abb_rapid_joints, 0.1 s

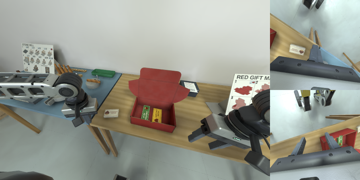R joints 93 68 -95 138 94 -74 70, 296 -178 922, 0 24 -97, 1 97 24, 66. L joints 105 76 -115 139 81 -83 88, 293 280 888, 2 7 -100, -42 91 6, 0. Torso joints 378. Base. Camera 123 20 1261, 74 18 -64, 24 -97 0
T_ROB_R: MoveAbsJ [93.1,68.3,-95.3,138.4,93.7,-74.4,69.6], vmax, fine, tool0;
T_ROB_R: g_MoveTo 66.2;
T_ROB_L: MoveAbsJ [105.1,75.9,-115.4,138.6,81.3,-83.2,87.5], vmax, fine, tool0;
T_ROB_L: g_MoveTo 0.0;
Set_torso [378.5];
Set_base [0.0,0.0,0.0];

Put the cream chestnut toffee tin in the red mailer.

T_ROB_L: MoveAbsJ [105.1,75.8,-115.4,138.5,81.3,-83.2,87.1], vmax, fine, tool0;
